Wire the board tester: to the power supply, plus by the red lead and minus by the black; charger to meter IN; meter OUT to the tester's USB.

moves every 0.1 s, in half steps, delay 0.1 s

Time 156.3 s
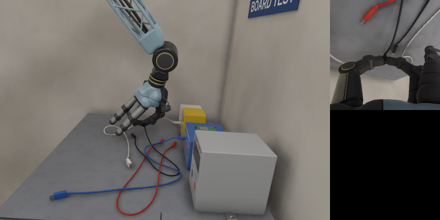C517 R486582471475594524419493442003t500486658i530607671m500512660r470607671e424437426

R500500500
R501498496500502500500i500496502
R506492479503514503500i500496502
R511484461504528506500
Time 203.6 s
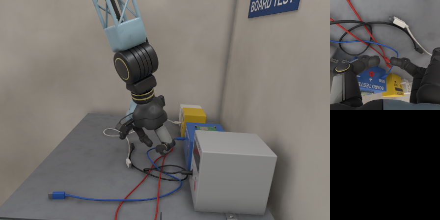C517 R501584425520593530426494567023t500476658i530623658m500522660r470623658e435417390

Rt500501500i500501499
Rm500499500
hold
Rt500501500
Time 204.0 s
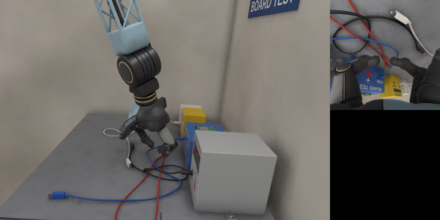C517 R501584426519593530426494567023t500476658i530625657m500522660r470625657e435417390

R501502503500496500500t500502500m500498500
R507508514500488500500t500502499i500499501m500496498r500499501
R512514524500480500500t500499500i500499500m500500501r500500499
R515516527501476498500t500501499m500498499r500499500
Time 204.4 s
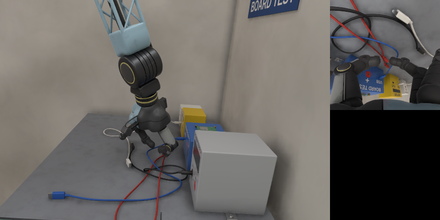C517 R502585428518593531422494562018t500478657i530625657m500519659r470624657e436420393

R513516527501476498500t500505498i500496503m500491496r500495504
R516514526498478499500t500501501i500502499m500500501r500501500
R511514526498480499500e505528515
R506508517m500505502e506516500
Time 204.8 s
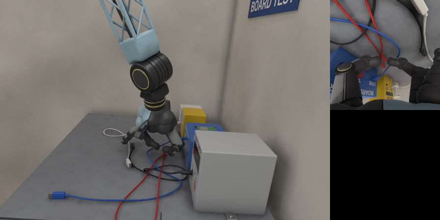C517 R505589434512593533412495547013t500479657i530624658m500516659r470623658e437426397

Re503504497
Rm500501500
hold
hold
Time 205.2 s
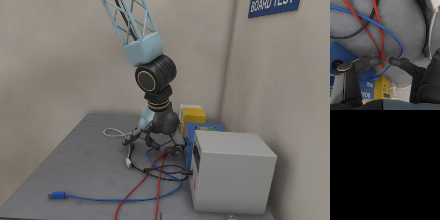C517 R506589435512593534411495545018t500478658i530624657m500519660r470625657e437427397

R500506500
R497512501
R497514501
R500510500
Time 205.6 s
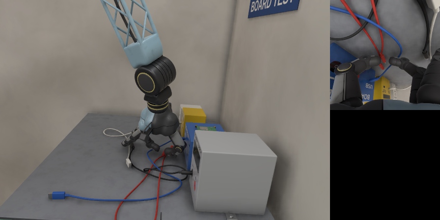C517 R505591435512593534411495545018t500478658i530624657m500520660r470625657e437428397

hold
hold
hold
R500500500t500501500m500498500
